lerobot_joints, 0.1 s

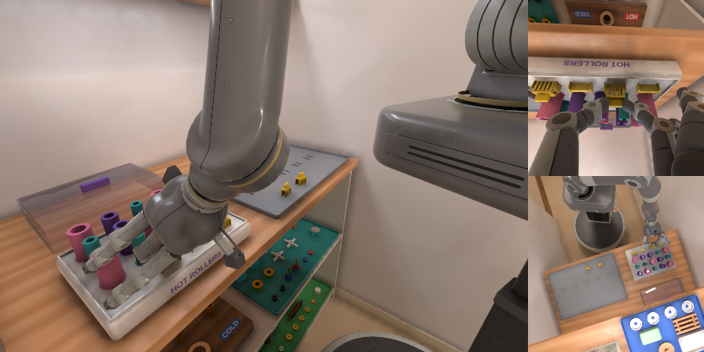R joints -66 43 14 127 -127 49 59, 292 473 97, 57 28 -77, -40 92 4, 20, tips 0 -24 176, 30 106 170, 0 20 178, -30 106 171. Torso joints 861. Base. Camera -97 494 392, 79 -44 -43, -49 -87 -2
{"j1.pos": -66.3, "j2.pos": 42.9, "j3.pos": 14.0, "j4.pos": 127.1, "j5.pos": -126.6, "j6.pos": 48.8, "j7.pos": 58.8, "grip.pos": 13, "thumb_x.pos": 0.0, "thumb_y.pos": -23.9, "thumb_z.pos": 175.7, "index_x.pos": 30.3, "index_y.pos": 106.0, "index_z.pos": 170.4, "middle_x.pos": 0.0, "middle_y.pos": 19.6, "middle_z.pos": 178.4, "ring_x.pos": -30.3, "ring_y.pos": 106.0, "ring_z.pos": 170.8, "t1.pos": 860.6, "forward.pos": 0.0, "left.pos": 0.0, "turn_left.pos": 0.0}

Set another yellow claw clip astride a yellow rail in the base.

{"j1.pos": -61.7, "j2.pos": 41.4, "j3.pos": 15.3, "j4.pos": 125.2, "j5.pos": -118.9, "j6.pos": 39.3, "j7.pos": 53.1, "grip.pos": 3, "thumb_x.pos": 0.0, "thumb_y.pos": -20.4, "thumb_z.pos": 174.6, "index_x.pos": 30.3, "index_y.pos": 104.3, "index_z.pos": 171.5, "middle_x.pos": 0.0, "middle_y.pos": 13.6, "middle_z.pos": 176.4, "ring_x.pos": -30.3, "ring_y.pos": 105.0, "ring_z.pos": 170.8, "t1.pos": 860.6, "forward.pos": 0.2, "left.pos": 0.0, "turn_left.pos": 0.0}
